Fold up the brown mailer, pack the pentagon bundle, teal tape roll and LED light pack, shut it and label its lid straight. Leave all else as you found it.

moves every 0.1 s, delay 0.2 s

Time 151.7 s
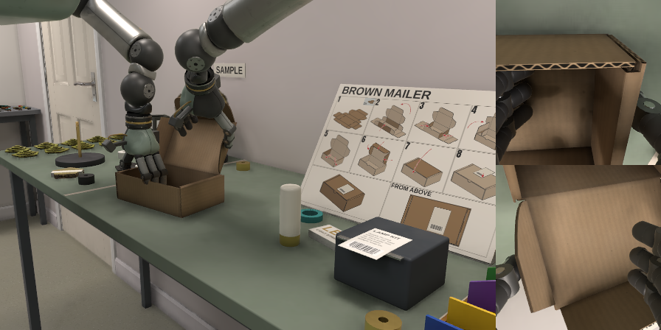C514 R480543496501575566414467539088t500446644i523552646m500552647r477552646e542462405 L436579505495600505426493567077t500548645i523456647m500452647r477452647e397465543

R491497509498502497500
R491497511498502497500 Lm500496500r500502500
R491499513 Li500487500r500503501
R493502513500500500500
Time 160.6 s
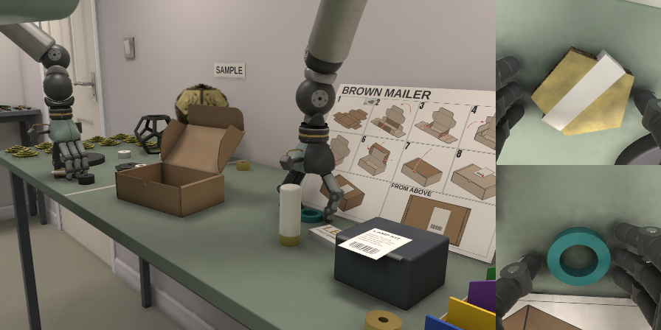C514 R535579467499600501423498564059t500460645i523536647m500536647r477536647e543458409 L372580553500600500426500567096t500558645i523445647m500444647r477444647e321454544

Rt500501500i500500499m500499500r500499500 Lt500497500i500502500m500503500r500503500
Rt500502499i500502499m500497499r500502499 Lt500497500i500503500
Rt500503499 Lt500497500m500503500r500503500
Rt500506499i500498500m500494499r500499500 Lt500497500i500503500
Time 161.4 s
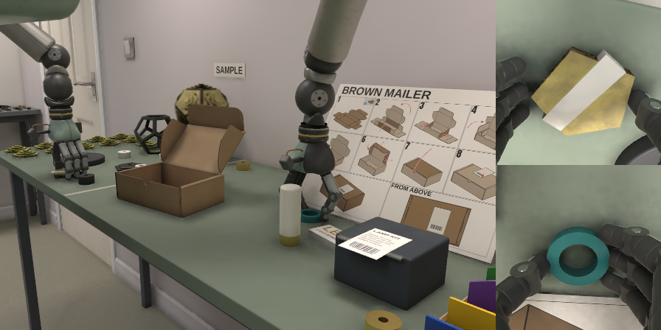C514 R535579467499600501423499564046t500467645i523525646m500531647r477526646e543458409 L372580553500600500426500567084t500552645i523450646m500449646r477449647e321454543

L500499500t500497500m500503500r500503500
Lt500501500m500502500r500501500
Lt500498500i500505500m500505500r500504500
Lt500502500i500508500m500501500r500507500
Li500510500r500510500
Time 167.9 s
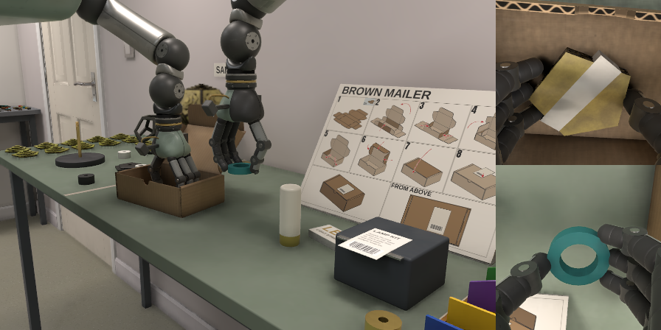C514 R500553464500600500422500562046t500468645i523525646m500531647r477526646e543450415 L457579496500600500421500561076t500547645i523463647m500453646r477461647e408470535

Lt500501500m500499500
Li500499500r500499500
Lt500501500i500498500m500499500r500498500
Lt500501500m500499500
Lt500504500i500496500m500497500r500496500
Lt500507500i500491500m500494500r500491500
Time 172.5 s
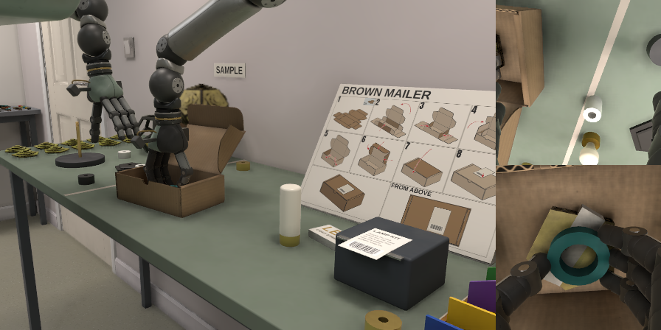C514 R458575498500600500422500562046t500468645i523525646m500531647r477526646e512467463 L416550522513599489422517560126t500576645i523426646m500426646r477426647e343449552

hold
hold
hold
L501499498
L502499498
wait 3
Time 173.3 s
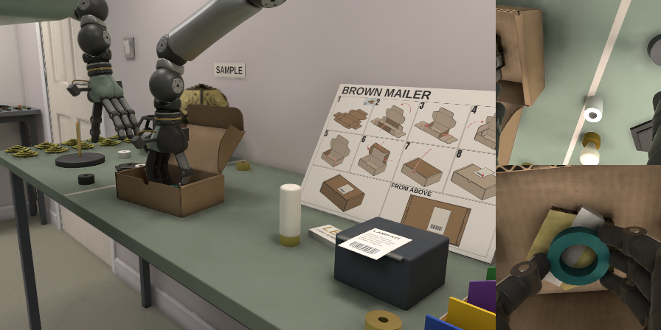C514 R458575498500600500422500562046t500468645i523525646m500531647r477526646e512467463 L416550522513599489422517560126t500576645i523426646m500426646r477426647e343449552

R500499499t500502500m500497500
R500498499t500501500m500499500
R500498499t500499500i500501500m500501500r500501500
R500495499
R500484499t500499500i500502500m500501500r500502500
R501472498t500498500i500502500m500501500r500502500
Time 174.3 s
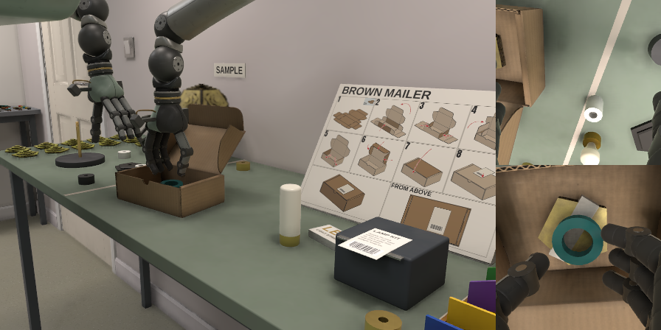C514 R458561498500600500422500562053t500464645i523529646m500535647r477530646e514461463 L416550522513599489422517560126t500576645i523426646m500426646r477426647e343449552

R537489462499508500500t500489500i500512500m500510500r500512500e535487463
R539493460499509500500t500493500i500508500m500506500e534494457 L501499498
R540491460500512500500e532492452
R539486462500516500500e530488448
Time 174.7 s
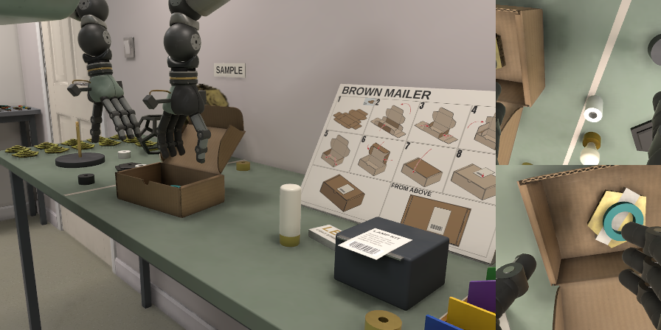C514 R471552485500600500428500569077t500452645i523545647m500547647r477545646e526449454 L416550522513599489422517560126t500576645i523426646m500426646r477426647e343449552

R537478468500522500500e526484447
R536474472499527500500e520483449
R538478474499531500500e515487448
R540487473499533500500e511493446
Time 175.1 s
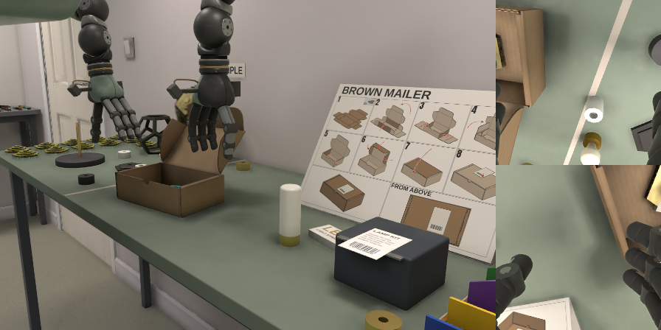C514 R488545470500600500450500587080t500450645i523548647m500548646r477547646e539444431 L416550522513599489422517560126t500576645i523426646m500426646r477426647e343449552

R540495472500533499500e507498447
R539499473500533499500e504500449 Le501500501
R538500473500533500500e500501450
R539499473500533500500
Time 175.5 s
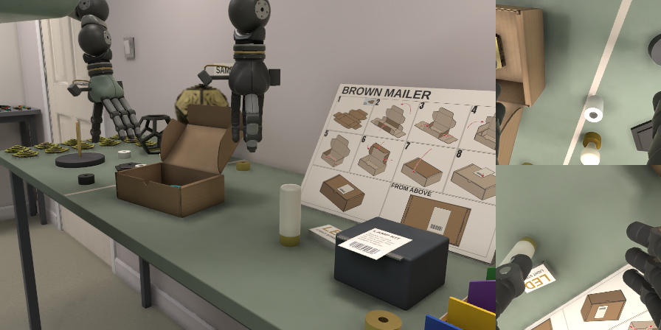C514 R506540459500600500498500600080t500450645i523548646m500548646r477548646e545441406 L416550522513599489422517560126t500576645i523426646m500426646r477426647e343449552

R539499472499533499500
R538502472499533499500
R539506473500533499500
R539512473500533500500
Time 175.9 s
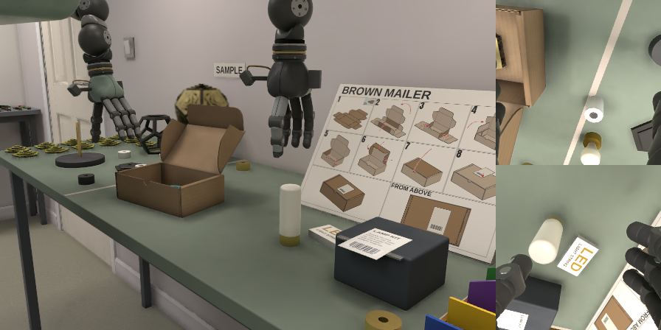C514 R523540447500600500547501588080t500450645i523548646m500548646r477548646e544441384 L416550522513599489422517560126t500576645i523426646m500426646r477426647e344449552

R534521475500529500500
R528528480500524499500
R516530488500514499500
R505527496500505499500
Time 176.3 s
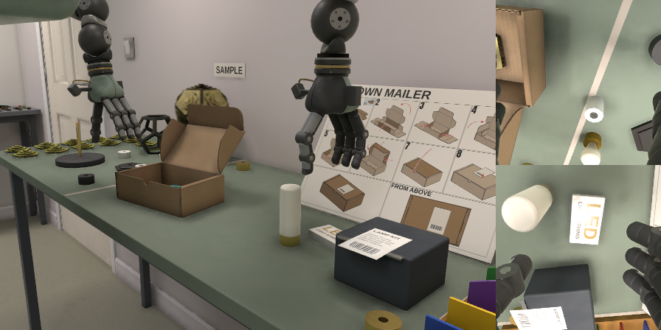C514 R539548436499600500582501558080t500450645i523548646m500548646r477548646e540444370 L416550522513599489422517560126t500576645i523426646m500426646r477426647e344449552

R499516499
R498504500
hold
hold
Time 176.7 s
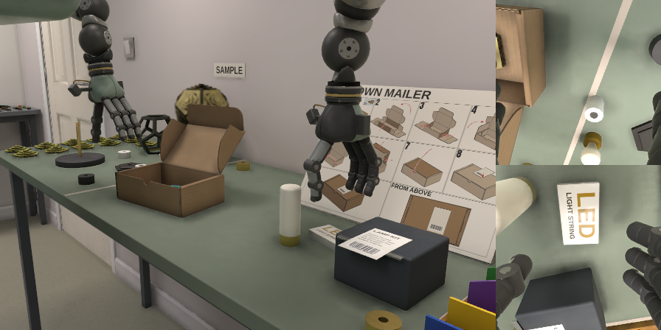C514 R542557434500600500586500551080t500450645i523548646m500548646r477548646e540447371 L417550522513599489422517560126t500576645i523426646m500426646r477426647e344449552

R499509500500501500500t500504500i500498500m500498500r500498500
R499521501t500507500i500495500m500495500r500494500
R499528502500502500500t500506500
R499530501500502500500i500495500m500495500r500495500
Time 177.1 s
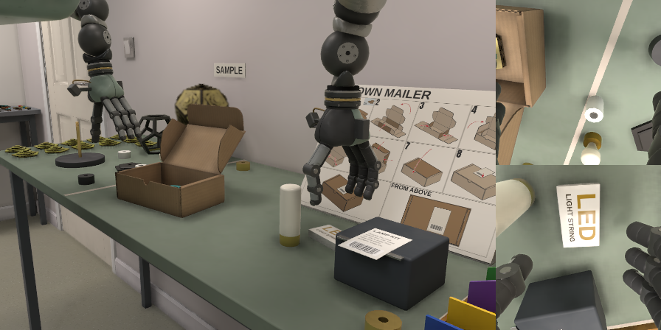C514 R542560434500600500587500550078t500452645i523547646m500548646r477547646e540447371 L416550522513599490422517560126t500576645i523426646m500426646r477426647e344449552

R498526500t500502500m500496500
R498519500500501500500t500502500m500498500e503505513
R499514500t500505500i500498500m500498500r500497500
R499512500t500501500i500499500m500499500r500499500
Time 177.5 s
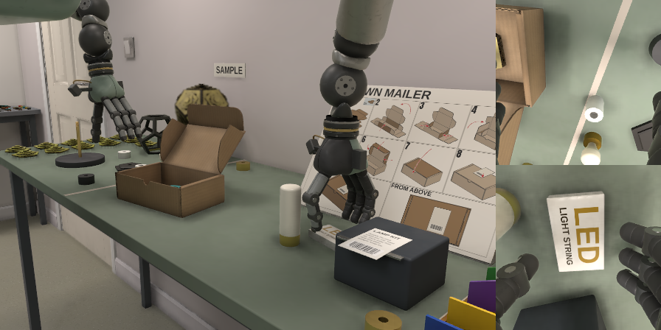C514 R542573435499600500588501548068t500456645i523542646m500542646r477542646e542451378 L417550522513599489422517560126t500576645i523426646m500426646r477426647e344449552

R498511499
R499509499
R499505499
hold
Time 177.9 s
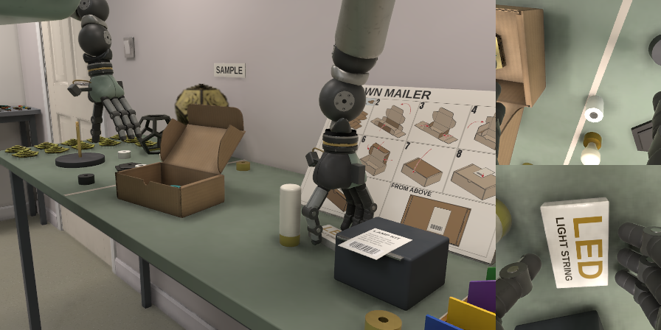C514 R542578435499600499588501548065t500458645i523541646m500541646r477540646e542453381 L416550522513599489422517560126t500576645i523426646m500426646r477426647e344449552

hold
R499498500t500504500i500496500m500496500r500496500
R499497500t500507500i500493500m500493500r500493500
Rt500510500i500490500m500490500r500490500
Rt500512500i500489500m500489500r500489500
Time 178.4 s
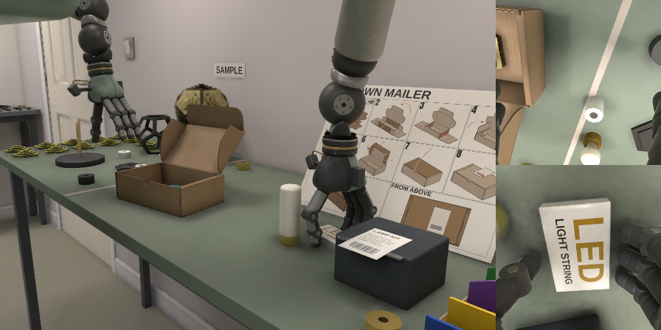C514 R542579435499600500588501548065t500458645i523540646m500540646r477540646e542454382 L416550522513599489422517560126t500576645i523426646m500426646r477426647e344449552

R499499499t500512500i500488500m500488500r500488500
Rt500505500i500488500m500488500r500492500
Rt500502500i500500499m500500499r500500499
Rt500505498i500501499m500501499r500500499
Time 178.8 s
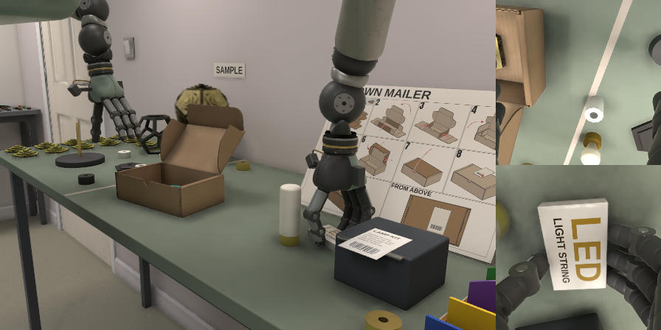C514 R542579435499600500588501548046t500467645i523530647m500530647r477530647e542454381 L416550522513599489422517560126t500576645i523426646m500426646r477426647e344449552

hold
hold
Rt500504499i500498500m500498500
hold
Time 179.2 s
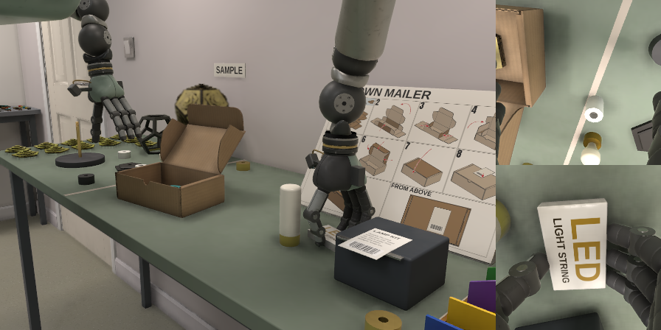C514 R542579435499600500588501548046t500467645i523531646m500531646r477531646e542454381 L416550522513599489422517560126t500576645i523426646m500426646r477426647e344449552

hold
R499497500
R499494500
R500488500
R500481499
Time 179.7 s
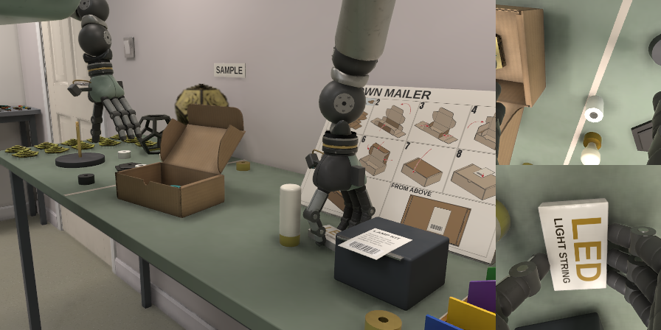C514 R542578435499600500588501548046t500467645i523531647m500531647r477531646e542454381 L416550522513599489422517560126t500576645i523426646m500426646r477426647e344449552

R500470499
R502461500
R502454501
R500451502500499500500
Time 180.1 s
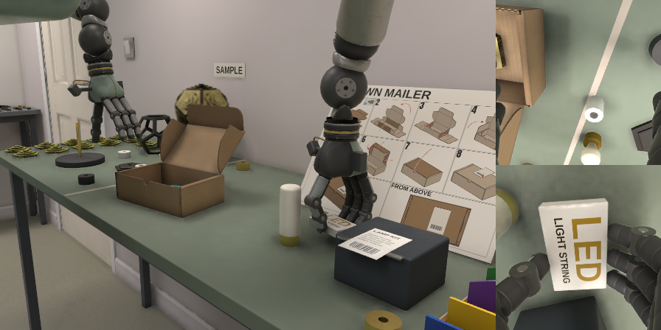C514 R543570435499600500588501548046t500467645i523531647m500531647r477531646e541451377 L417550522513599489422517560126t500576645i523426646m500426646r477426647e344449552

R496456504500496500500
R490465507500491500500
R480479514500481500500e505493511
R470492519499472500500e508495523
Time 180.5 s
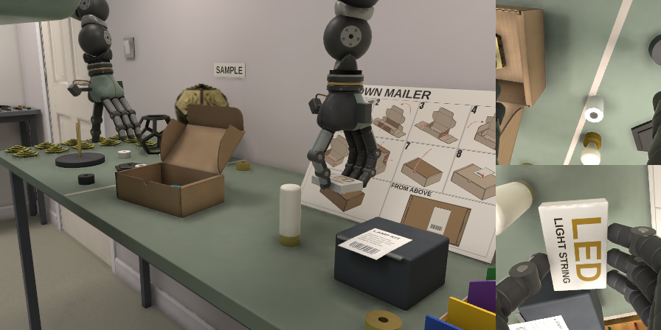C514 R543551436499600500587500550046t500467645i523531647m500531647r477531646e539446370 L416550522513599490422517560126t500576645i523426646m500426646r477426647e344449552

R466498521499468500500e509499529
R465501521500468500500e508501530
R464502521500467501500e508499534
R463501521500466501500
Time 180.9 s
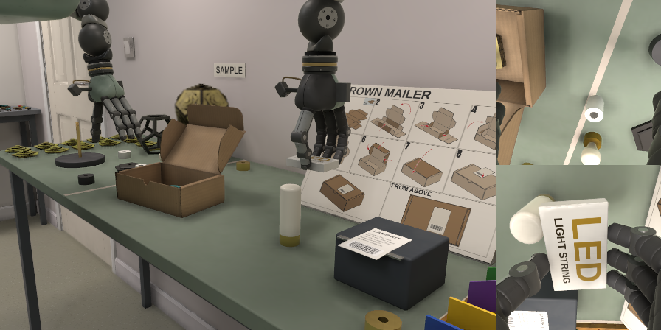C514 R532545443500600500562500578046t500467645i523531647m500531647r477531646e542444377 L417550522513599489422517560126t500576645i523426646m500426646r477426647e344449552

R464500521501467500500
R464501520501468500500
R464501521500467501500
R464501522500466501500e499499547
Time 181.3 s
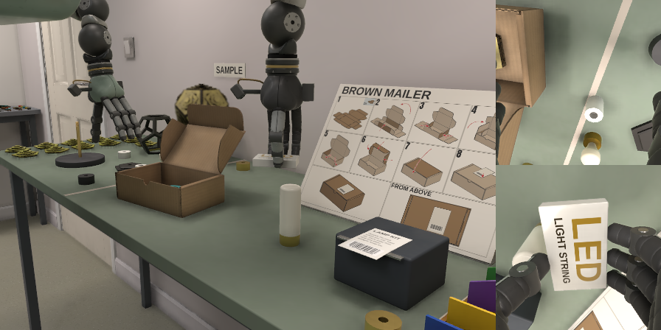C514 R516546453500600500517500599046t500467645i523531647m500531647r477531646e545444392 L416550522513599489422517560126t500576645i523426646m500426646r477426647e344449552

R464501522500467500500
R465501521501469500500
R463502524501472500500
R462504527500476500500
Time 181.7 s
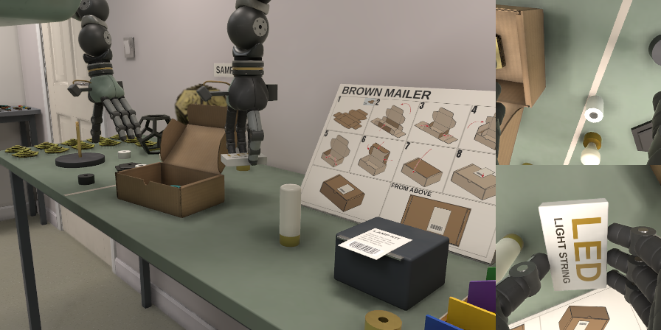C514 R501547462500600499467501594046t500467645i523531647m500531647r477531646e544444412 L416550522513599489422517560126t500576645i523426646m500426646r477426647e344449552

R462505530500480500500
R462506532500483501500e477505551
R462506533500486501500
R463506534501488500500
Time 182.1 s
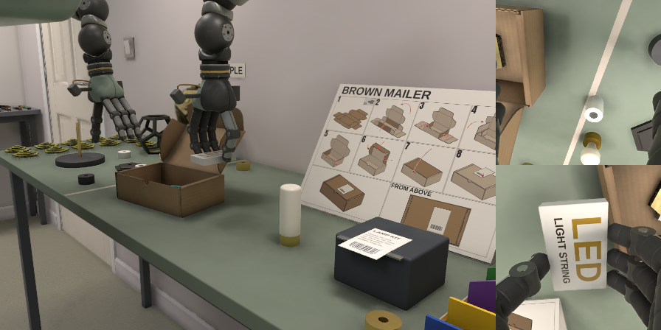C514 R485549474500600500434501575046t500467645i523531647m500531647r477531646e538447434 L416550522513599489422517560126t500576645i523426646m500426646r477426647e344449552

R466505535501493500500
R469505536500497500500
R474511532
R480517525501500500500e474512523
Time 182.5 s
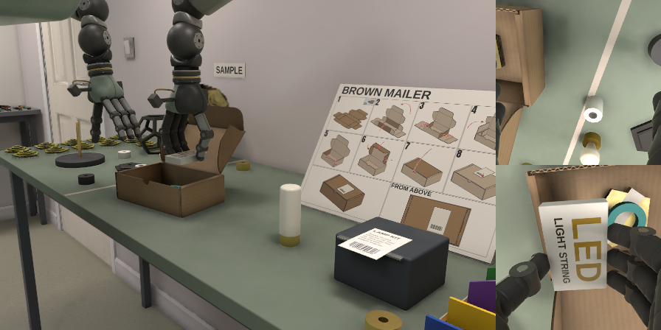C514 R469552490500600500422500562046t500467645i523531647m500531647r477531646e525450454 L416550522513599489422517560126t500576645i523426646m500426646r477426647e344449552

R489519514e483512513
R497516504e493510504
R501510498
hold
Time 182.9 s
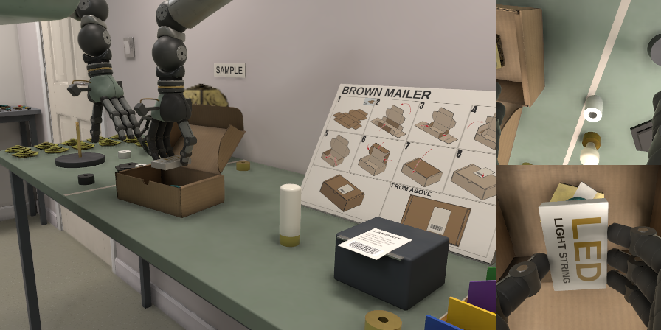C514 R459559501500600499421501562046t500467645i523531647m500531647r477531646e514455465 L416550522513599489422517560126t500576645i523426646m500426646r477426647e344449552

R500499499
hold
R500500499 L500502500
R500508499 L503513500
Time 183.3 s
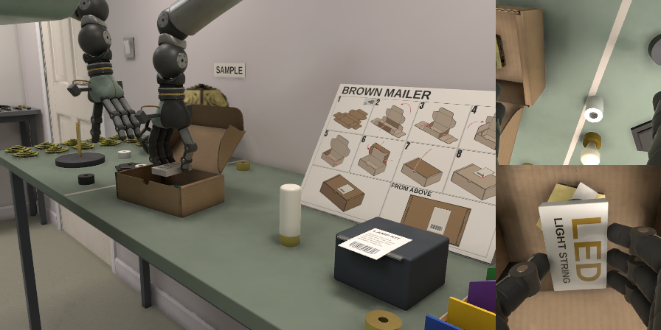C514 R460562501500600500421500562046t500467645i523531647m500531647r477531646e514457465 L416550522513599489422517560126t500576645i523426646m500426646r477426647e344449552

R500517498 L506525500
R500519498 L507534499
R501515499 L507536498500499499500
R501511498 L504527498
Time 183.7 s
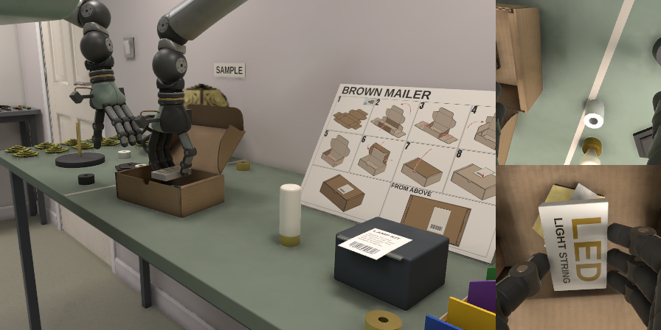C514 R459566501500600500421500562046t500467645i523531647m500531647r477531646e513459465 L417556523513599489422517560126t500576645i523426646m500426646r477426647e346452552

R500507498 L500515498
R499503498 L500508498
L500507498
hold
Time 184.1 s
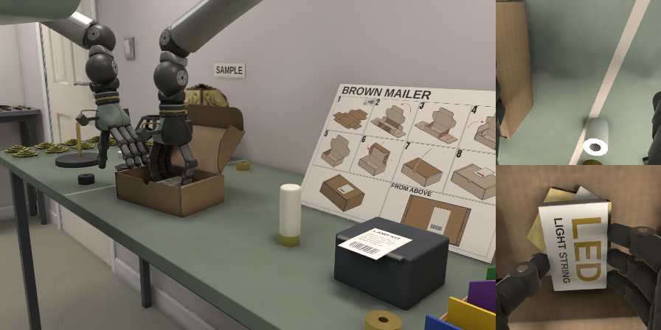C514 R460571501500600500421500562046t500467645i523531647m500531647r477531646e512463464 L419568523514598489422518560126t500576645i523426646m500425646r477426647e349459551

Li500502501m500502501
Lm500503501r500502501
Li500503502
Rt500502500 L499504498502500503500r500503501
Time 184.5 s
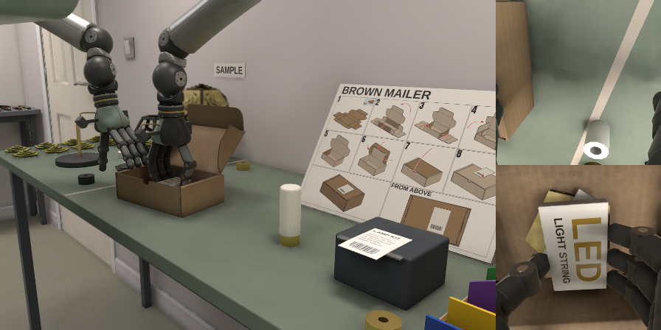C514 R459571501500600500421500562046t500467644i523531647m500531647r477531646e512463464 L419569523516598488422520559126t500576645i523424646m500424646r477424646e347460551

R501499499t500501500i500499500m500499500r500499500 Li500504502m500504502
Rt500499500i500501500m500501500r500501500 Lr500503501
hold
Rt500499500i500502500m500502500r500502500 Li500505502m500504502
Rt500499500 Lm500505502r500503502
Rt500497500i500503500m500503500r500503500 Li500505502
Rt500493500i500507500m500507500r500507500
Rt500490500i500510500m500510500r500510500 Li500506501r500504501
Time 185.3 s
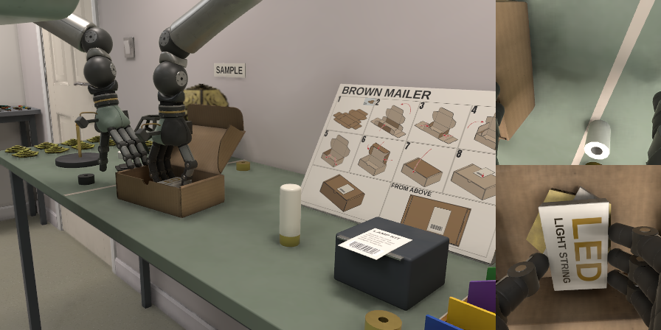C514 R459571501500600500421500562050t500465645i523533647m500533647r477533646e512463464 L419569523517598488422521560126t500576645i523425646m500425646r477425646e347460551

Rt500488500i500512500m500512500r500512500
Rt500487500i500512500m500512500r500512500 Lm500505502
Rt500491500 Li500505502
hold
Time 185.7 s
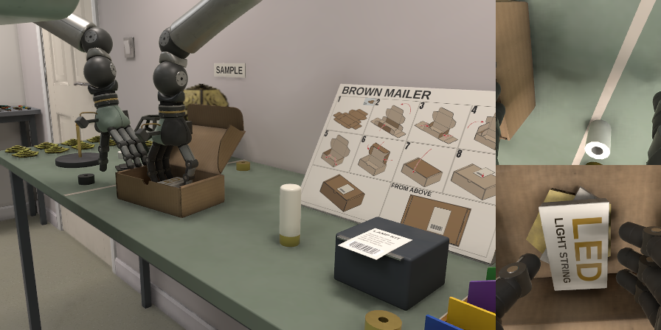C514 R459571501500600500421500562070t500456645i523544647m500543647r477543647e512463464 L419569523517598488422521560126t500576645i523426646m500426646r477426647e347460551

hold
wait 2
R501496499 Li500505503
R501481499
R501465498500499500500e507476501 L499503499
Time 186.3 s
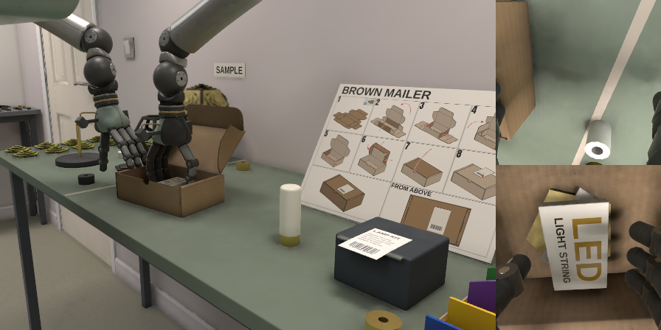C514 R459571501500600500421500562083t500449645i523550647m500550647r477549647e512463464 L419569523517598488422521560126t500576645i523426646m500426646r477426646e347460551

R500457499500492500500 L499498499503500504500m500506502
R497458499500484500500 L498493498503500505500i500506502e515494503
R494464500500477500500 L498491499504500506500e518491504
R492470499500471500500 L498492500505500506500i500502501m500500499r500499500
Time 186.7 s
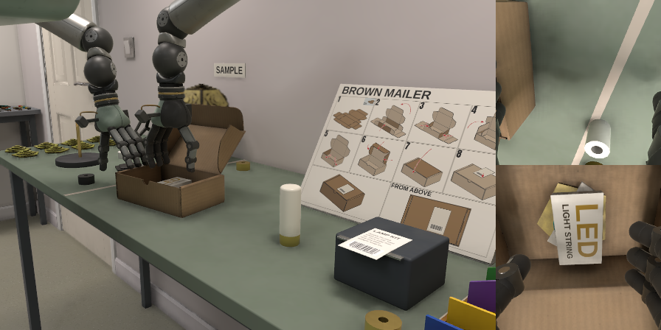C514 R460559501500600500418500558083t500449645i523550647m500550647r477549647e515454465 L419568523516598488422520560126t500576645i523426647m500427647r477427647e347460551

R493473498500468500500 L499498500504500505500i500497499m500496499r500498500
R496473498500467500500 L500504499i500496498r500498499
R501472501500467500500 L500507498m500496499
R505472504500466500500 L500507498i500498499
